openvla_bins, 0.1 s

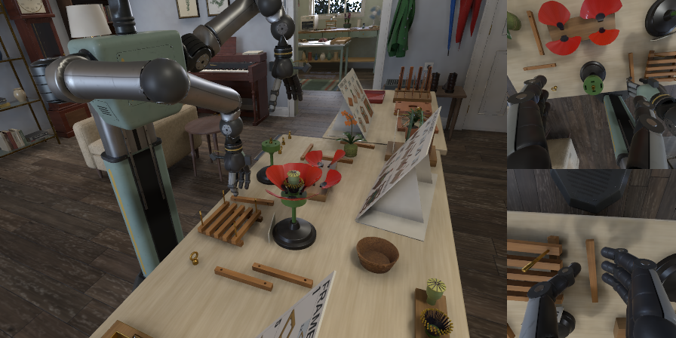R -54 68 1045, 7 88 47, 31 -47 83, 31, tips 0 -25 145, 23 23 146, 0 23 147, -23 23 146. L 108 -237 1030, 7 87 48, -61 42 -67, 126, tips 0 76 145, 23 -74 147, 0 -74 147, -23 -74 147. Base. Camera 607, -7 -88 -48

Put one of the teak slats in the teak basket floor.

129 134 132 128 128 128 62 128 128 128 128 128 128 128 128 128 128 128 128 128 128 128 128 128 128 255 128 128 128 128 128 128 128 128 128 128 128 128 128 128 128
